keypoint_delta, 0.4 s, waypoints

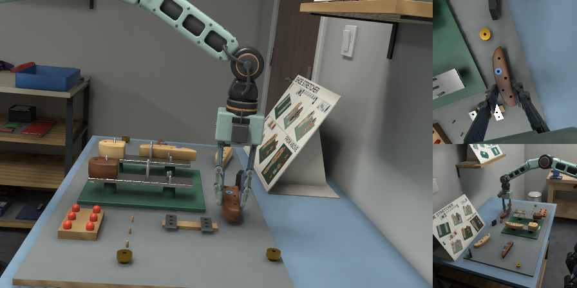R 71 369 1011, 0 100 0, 100 0 -3, 36. Base. Camera 1229, 3 25 97, 99 -10 0

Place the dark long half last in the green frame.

R427440535521501526480501472 B500500500
